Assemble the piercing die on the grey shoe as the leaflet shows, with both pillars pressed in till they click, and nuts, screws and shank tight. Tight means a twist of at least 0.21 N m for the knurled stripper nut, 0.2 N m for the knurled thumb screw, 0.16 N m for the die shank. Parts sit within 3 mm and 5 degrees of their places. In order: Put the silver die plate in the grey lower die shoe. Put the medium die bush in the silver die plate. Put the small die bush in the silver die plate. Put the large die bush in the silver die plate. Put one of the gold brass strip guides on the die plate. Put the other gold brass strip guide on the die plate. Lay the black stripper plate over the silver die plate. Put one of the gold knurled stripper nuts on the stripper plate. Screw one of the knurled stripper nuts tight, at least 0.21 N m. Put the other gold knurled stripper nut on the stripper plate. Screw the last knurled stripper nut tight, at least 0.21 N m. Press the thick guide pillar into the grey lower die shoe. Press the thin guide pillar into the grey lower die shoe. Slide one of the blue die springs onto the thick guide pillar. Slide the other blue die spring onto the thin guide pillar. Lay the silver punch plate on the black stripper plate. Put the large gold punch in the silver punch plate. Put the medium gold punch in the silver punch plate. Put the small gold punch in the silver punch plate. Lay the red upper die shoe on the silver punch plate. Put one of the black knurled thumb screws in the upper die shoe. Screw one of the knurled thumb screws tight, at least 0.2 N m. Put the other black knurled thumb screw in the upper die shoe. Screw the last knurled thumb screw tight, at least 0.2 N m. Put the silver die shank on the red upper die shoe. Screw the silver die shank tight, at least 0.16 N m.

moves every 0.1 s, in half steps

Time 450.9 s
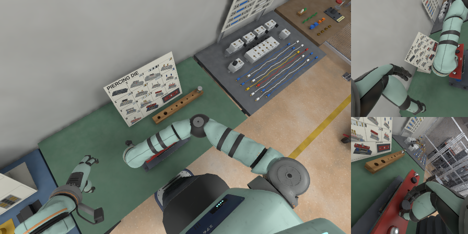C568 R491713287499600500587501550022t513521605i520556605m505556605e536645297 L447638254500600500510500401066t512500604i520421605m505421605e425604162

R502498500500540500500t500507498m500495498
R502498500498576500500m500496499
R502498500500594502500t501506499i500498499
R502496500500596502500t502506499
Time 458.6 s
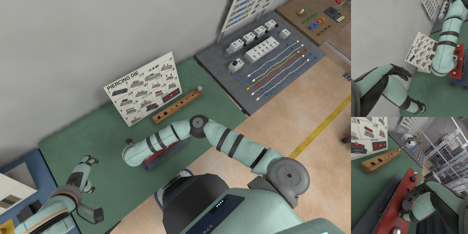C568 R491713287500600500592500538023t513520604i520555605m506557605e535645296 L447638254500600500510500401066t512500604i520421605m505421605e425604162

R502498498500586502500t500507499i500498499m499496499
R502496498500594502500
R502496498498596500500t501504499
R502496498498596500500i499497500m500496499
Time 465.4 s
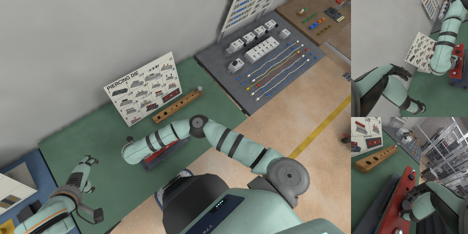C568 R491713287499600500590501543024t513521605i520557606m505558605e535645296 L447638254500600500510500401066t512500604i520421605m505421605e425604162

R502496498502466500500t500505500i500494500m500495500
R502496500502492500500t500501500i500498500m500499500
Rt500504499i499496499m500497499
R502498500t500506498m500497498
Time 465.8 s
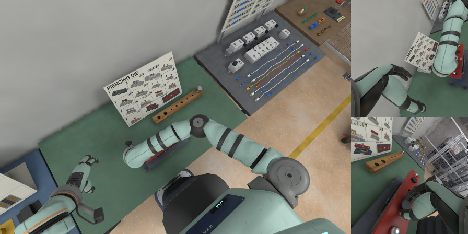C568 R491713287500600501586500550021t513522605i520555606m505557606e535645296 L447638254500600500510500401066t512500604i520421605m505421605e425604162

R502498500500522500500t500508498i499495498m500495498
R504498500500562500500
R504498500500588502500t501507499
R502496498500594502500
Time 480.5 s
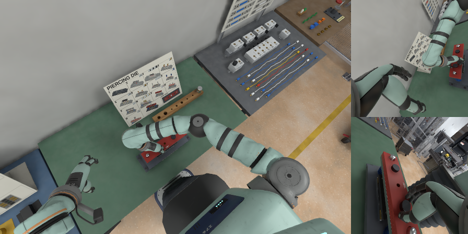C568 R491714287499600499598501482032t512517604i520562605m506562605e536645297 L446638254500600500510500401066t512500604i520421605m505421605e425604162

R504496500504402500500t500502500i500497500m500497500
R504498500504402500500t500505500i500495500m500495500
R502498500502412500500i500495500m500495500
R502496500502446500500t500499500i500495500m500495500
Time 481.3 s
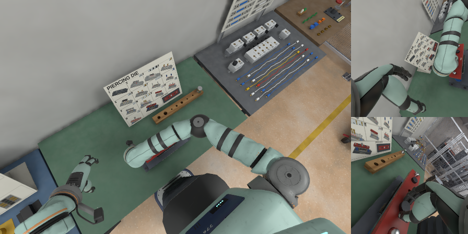C568 R492714287500600501587500550023t512518604i520553606m506554606e536646297 L447638254500600500510500401066t512500604i520421605m505421605e425604162

R502498498500540500500t501507499i500497499m500497499
R502498498500576502500t501505500i499498499m500497499
R502496498500594502500
R502496500498596502500t501504500i499497499
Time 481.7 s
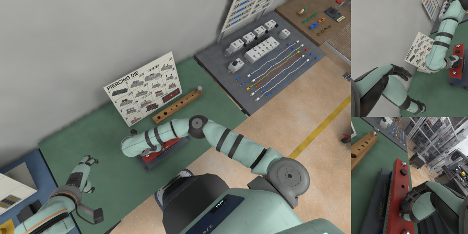C568 R491714287499600501600501495021t512520605i520553606m506555606e534644296 L446638254500600500510500401066t512500604i520421605m505421605e425604162

R502498500498596502500t501505499m499496499
R502498500498596500500m499495498
R502496500498596500500
R502496500500598502500e546500546
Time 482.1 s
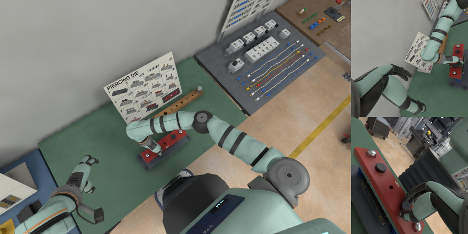C568 R491714287500600501571501430021t512521604i520554605m505555606e539645301 L447638254500600500510500401066t512500604i520421605m505421605e425604162

R502498500500598502500
R502498502498596502500
R502496502498596502500
R502496504498596502500e578498547
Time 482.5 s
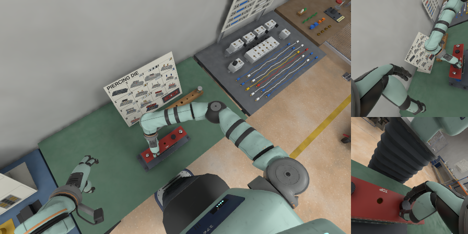C568 R491714286500600501506501400021t513521604i520554605m505555605e553646312 L447638254500600500510500401066t512500604i520421605m505421605e425604162

R504498504498598502500
R504498504498598502500t500503499m500497499
R504498504500596502500t500501500i500499500m500499500e560476531
R504498504500582502500t500499500i500501500m500501500
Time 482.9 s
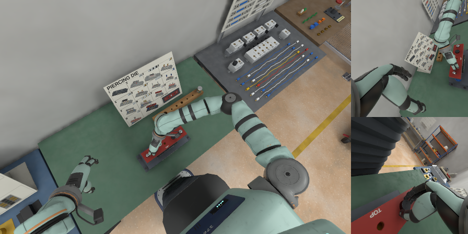C568 R491714287500600501438501421022t513521604i521555606m505556606e568642320 L447638254500600500510500401066t512500604i520421605m505421605e425604162

R504496502498516502500t500498500
R504496502500444502500t500497500i499501499m500501499
R504498500500410500500t500496500i499501499m500501499
R504498498500402500500t500496500i499504499m500505499e430516467
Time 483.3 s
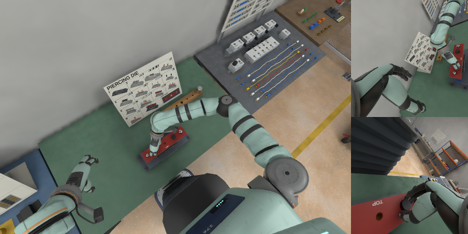C568 R491714287500600501474500404028t513518604i520558605m505559605e565645318 L446638254500600500510500401066t512500604i520421605m505421605e425604162

R502496498500402500500t500498501i500505500
R504496498502404500500t500499500
R504496498502404500500i500501500
R502496498502404498500t500501500m501500500
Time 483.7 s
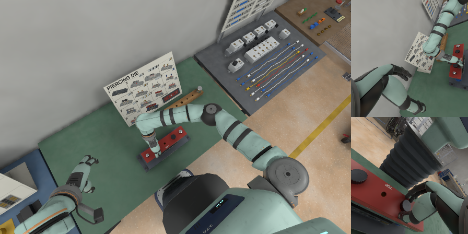C568 R491714287499600499545500411033t513517604i520562605m505562605e549646309 L447638254500600500510500401066t512500604i520421605m505421605e425604162

R502498498504404498500e428490443
R504498500504404500500
R504496500504402500500
R504498500504404500500
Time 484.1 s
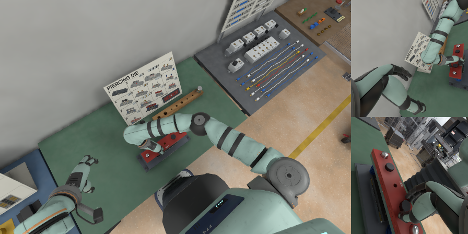C568 R491714287499600499593500464032t513517605i520562605m506562605e537645298 L446638254500600500510500401066t512500604i520421605m505421605e425604162

R504498500504404500500
R504498500504404500500t500503500i500498500m500498500
R504496500504404500500t500505500i500496500m500496500
R502496500504410500500t500505500i500496500m500496500
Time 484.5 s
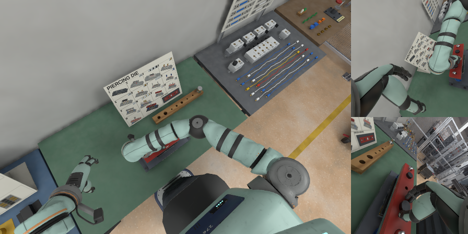C568 R491714287500600500593500536028t513519605i520560605m506560605e535645296 L447638254500600500510500401066t512500604i520421605m505421605e425604162

R502498500502444500500t500500499i500496500m500496500
Rt500499499i500496500m500496500
Rt500499500i500496500m500496500
Rt500499500i500496500m500496500
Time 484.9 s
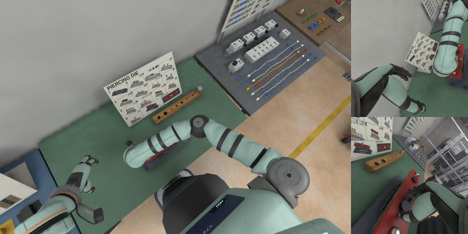C568 R491714287500600500586500550024t513519604i520555605m506555605e536646297 L447638254500600500510500401066t512500604i520421605m505421605e425604162

R504496498500508502500i500496500m500495500
R502496498500542502500i500495500m500501500
R502498500500578500500t500504500i500499500m499499500
R502498498500596500500t500507499i499499499m499498499
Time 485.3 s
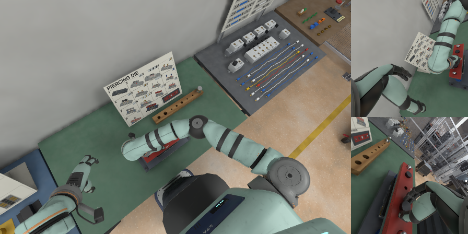C568 R491714287500600501599500512022t513519604i520553606m505555606e535645296 L447638254500600500510500401066t512500604i520421605m505421605e425604162

R502496498500600502500i499499499
R502496500498598502500t501506499i499496499m500495498
R502496500498598502500
R504496500498598500500e534500536
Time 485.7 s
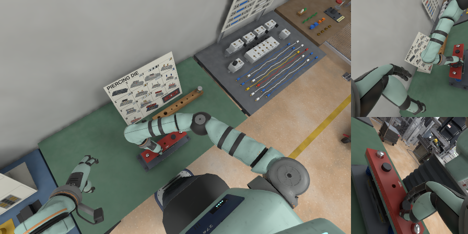C568 R491714287499600501580501441021t512521604i520554606m505555605e537645299 L447638254500600500510500401066t512500604i520421605m505421605e425604162

R504496500498598500500t501503500i500496499m500496499
R502496502500598502500t500501500i500499500m500499500
R502496502500584502500t500500499i500501500m500501500
R504496502498516502500t500499500i499502500m500501500
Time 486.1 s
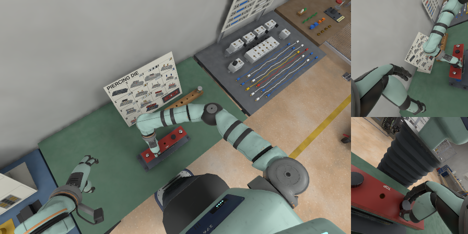C568 R492714287500600501531501405023t512521604i521555606m505557606e549645309 L447638254500600500510500401066t512500604i520421605m505421605e425604162

R504498502498440502500t500498500i499502500m500502500e456494468
R500498498500406500500t500497500i500503499m500502499
R500498498502400500500t500496500i500504500m500503499
R502498498502400500500t500498500
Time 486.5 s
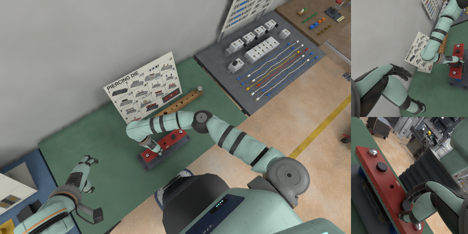C568 R491714287499600500583501445029t512517604i520559605m505560605e539645301 L446638254500600500510500401066t512500604i520421605m505421605e425604162

R504496498502400500500i500504500m500503500
R506496500502400500500 L508494500500500500500
R506498500502398500500t501503501i500495500m500497500
R504498500502398500500t501505500i500495500m500495500
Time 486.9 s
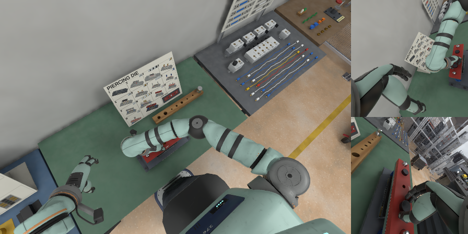C568 R491714287499600500598501517029t512518605i520559606m505560605e535645296 L447638254500600500510500401066t512500604i520421605m505421605e425604162

R504498500504406500500t501505500i500494500m500495500e506504506 L502498500
R502496498502444500500t500501500i500494500m500495500
Ri500494500m500495500
R504498500500498500500i500498500m500495500
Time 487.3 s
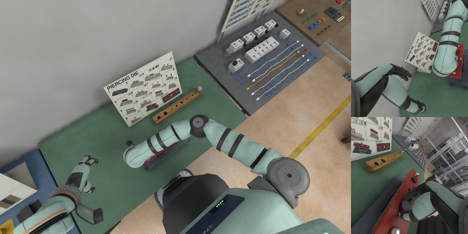C568 R491714287500600500587500550022t513519605i520554606m505555606e536645297 L447638254500600500510500401066t512500604i520421605m505421605e425604162

Rt500505499i499497499m500499499
R502498500500508500500t500510498i499496498m500498498
R502498498500544500500t501512497i499495498m500498498
R502496498500584502500m500496498
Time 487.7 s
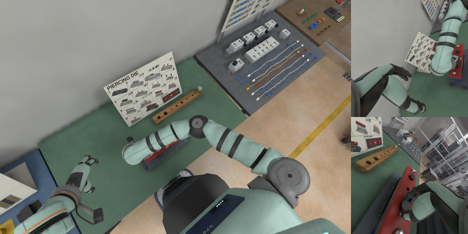C568 R491714287500600500596500529020t512521604i520553605m506555605e535645296 L446638254500600500510500401066t512500604i520421605m505421605e425604162

R504496500500604502500t502511498i499495499m500495499
R504496500500606500500i499494499
R504496500498606500500
R504496500498608502500
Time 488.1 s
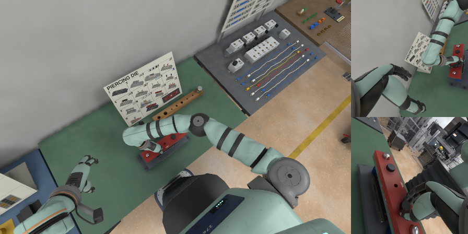C568 R491714287500600501587501450020t511522604i520553606m506555606e536644297 L447638254500600500510500401066t512500604i520421605m505421605e425604162

R504496500500608502500
R502496500500598502500
R502496500498562502500t506510498
Rm499492497
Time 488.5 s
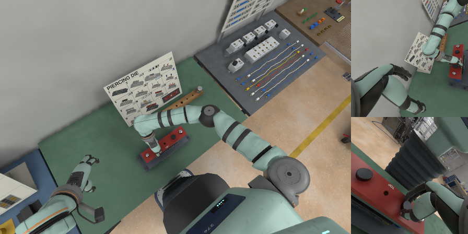C568 R492714287499600501546501411019t512523604i520552606m506557606e546645307 L447638254500600500510500401066t512500604i520421605m505421605e425604162

hold
hold
R500498498500500500500
hold
hold
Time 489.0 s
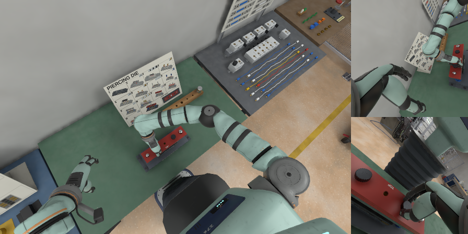C568 R492714287500600501545501411019t512523604i520552606m506557606e546645307 L447638254500600500510500401066t512500604i520421605m505421605e425604162

hold
Rt502505499i499498499m499495498
Rt499500500i500499500m500499500
R498496498t498498500i500501500m500501500
Rt498498500i500502500m500502500
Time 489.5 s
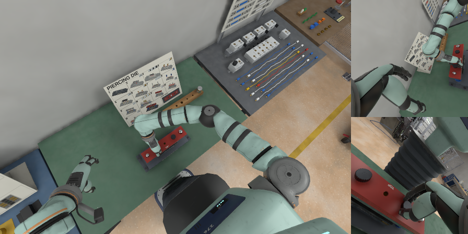C568 R492714287500600501545501411020t515522605i521552606m506558606e546645307 L447638254500600500510500401066t512500604i520421605m505421605e425604162

Rt498497500i500503500m500502500
Rt499497500i500502500m500502500
Rt499494500i500508500m500505500
Rt500497500i499508499m500503499
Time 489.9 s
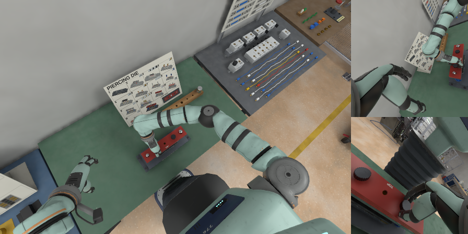C568 R491714287500600501545501411027t513519605i521557606m506561606e546645307 L446638254500600500510500401066t512500604i520421605m505421605e425604161

Rm500501499
Ri499502499
R502498498500494500500i500499500
R496498494498482500500
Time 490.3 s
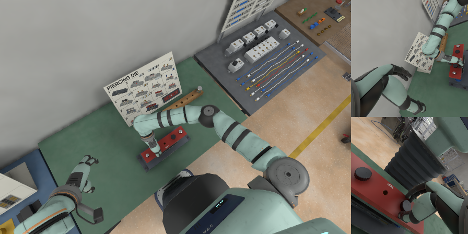C568 R491714287500600500547501412033t513517604i520563605m506562605e546645306 L447638254500600500510500401066t512500604i520421605m505421605e425604162

R494496492498478500500
R498496496500486500500
hold
hold
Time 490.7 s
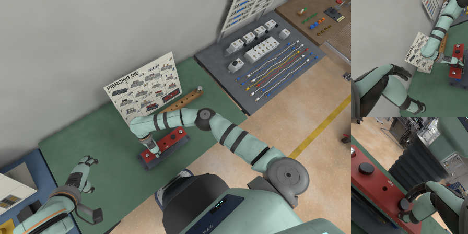C568 R490714286500600500556500417032t513517604i520562605m506562605e542646304 L446638254500600500510500401066t512500604i520421605m505421605e425604162

Rt500505500i500496500m500495500
Ri500495500
Rt500505500m500495500
Rt500504500i500495500m500495500
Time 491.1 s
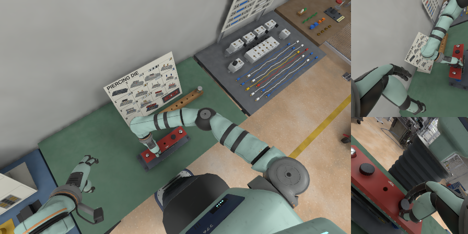C568 R490714286500600500556500417024t513521605i520558605m506557605e542646304 L447638254500600500510500401066t512500604i520421605m505421605e425604162

Rt500499500i499500500m500495500
Rt500499500m500495500
Rt500501500i500499500m500499500
Rt501512498i500493499m499496498
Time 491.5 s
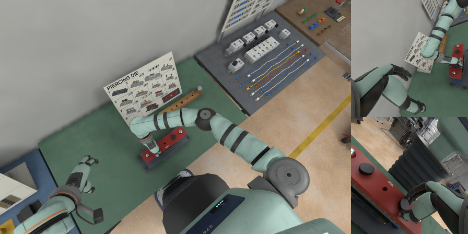C568 R490714286500600500556500417022t513521605i520558606m506554606e542646304 L447638254500600500510500401066t512500604i520421605m505421605e425604162

Rt502522493i499488497m499491495
Rt502523492i498487496m499489495
R502498500500506500500t502523492i498487496m500489496
R502496500500522500500
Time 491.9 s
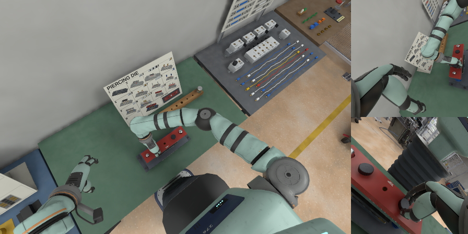C568 R490714286500600500553500415018t512524604i521556605m505553605e543646304 L446638254500600500510500401066t512500604i520421605m505421605e425604162

R502496502500534500500t503523491i498486495m500489495
R502498504500538500500t505526490i497484495m499487494
R502496506500538502500t507529488i497483494m499485493
R502496504500540502500t509529487i497482494m499484492
